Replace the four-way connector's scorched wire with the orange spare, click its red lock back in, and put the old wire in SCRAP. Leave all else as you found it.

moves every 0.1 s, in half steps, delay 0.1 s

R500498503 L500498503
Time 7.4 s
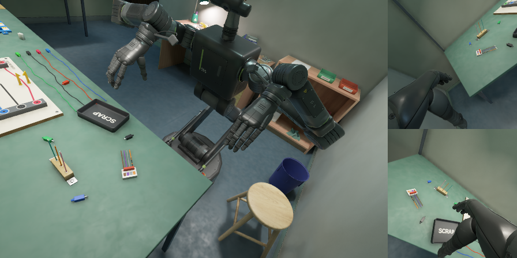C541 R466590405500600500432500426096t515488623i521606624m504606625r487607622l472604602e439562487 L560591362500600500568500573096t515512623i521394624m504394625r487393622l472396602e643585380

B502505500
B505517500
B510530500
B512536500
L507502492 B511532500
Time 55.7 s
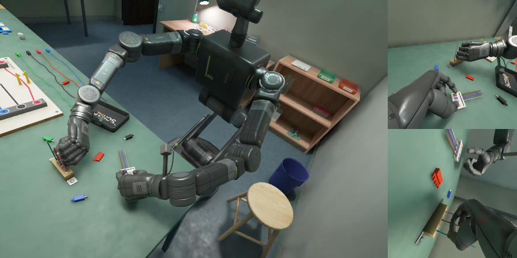C541 R429631341444545431578501437000t517541606i519554608m507544567r490540559l479540554e453584461 L481635342472567569591495542004t512472623i523442624m505463571r491465564l480465559e577617364

R502468503
R504466505
R505466509m500501498r499501499l500501499
R509470511
R509476511
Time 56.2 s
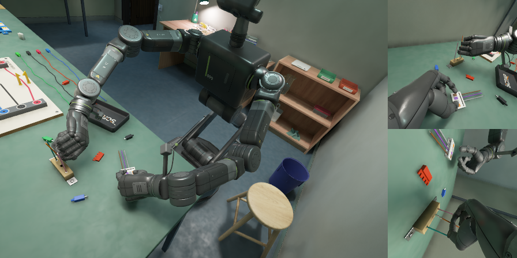C541 R429624341444545431578501437000t518541606i519553608m507544564r490541557l478541552e452578462 L481635342472567569591495542004t512472623i523442624m505463571r491465564l480465559e577617364

R507482509r500501499
hold
hold
hold
Lt503498501i499502500
Lt502499502
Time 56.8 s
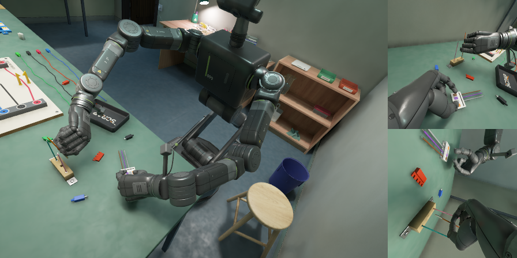C541 R430621343444545431578500437000t518541606i519553608m507545563r490542556l478542551e451575464 L481635342472567569591495542004t512472623i523442624m505463571r491465564l480465559e577617364

Lt502499501i499501500
Lt501496501i499499501
Lt501494500
hold
Li500498501
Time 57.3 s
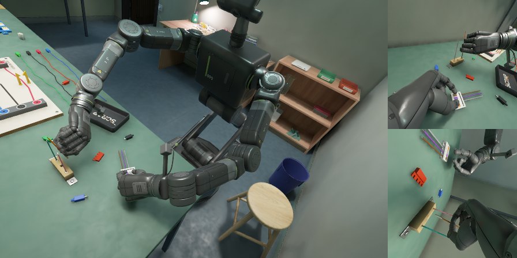C541 R430621343444545431578500437000t518541606i519553608m507545563r490542556l478542551e451575464 L481635342472567569591495542000t515468625i521442624m505463571r491465564l480465559e577617364

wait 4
L500496503
hold
hold
hold
R509494511500502497500
R518492519499506496500
R528490529498512491500
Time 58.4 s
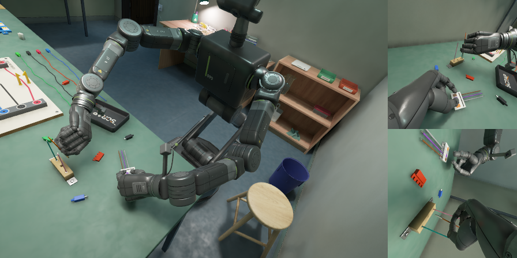C541 R432621344443546432577499436000t518541606i519553608m507545563r490542556l478542551e450572465 L480635342472567569591495542000t515466625i521441625m505463571r491465564l480465559e577617364

R533494532496516485500
R535498531494522479500
R534504524496526475500
R532508518495530474500e508474494
R531508516495532474500
